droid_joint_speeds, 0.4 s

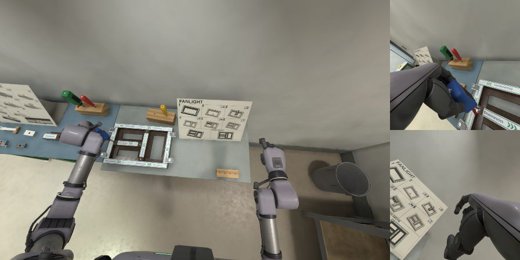R joints -32 9 129 0 -23 0, 402 -293 296, 61 -6 -79, 79 14 60, 31, tips 15 14 110, 24 78 111, 5 43 74, -11 40 66, -27 38 60. L joints -6 39 102 7 -74 63, 435 539 241, 1 -1 -100, -62 -78 0, 36, tips 16 -21 125, 23 -72 125, 5 -71 126, -12 -66 122, -32 -67 109. Torso joints 707. Base. Camera 216 4 944, 36 3 -93, 8 -100 0

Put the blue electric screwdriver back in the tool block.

[0.00, -0.01, 0.00, 0.00, 0.00, -0.01, 0.68, 0.000, 0.000, 0.000, 0.000, 0.000, 0.000, 0.000, 0.000, 0.000, 0.000, 0.000, 0.000, 0.000, 0.000, 0.000, 0.13, -0.13, -0.04, -0.19, -0.26, 0.21, 0.79, 0.003, 0.001, 0.002, 0.000, 0.000, 0.000, 0.002, 0.002, -0.001, 0.000, 0.000, 0.000, 0.000, 0.000, 0.000, 0.000, 0.000, 0.000, 0.000]
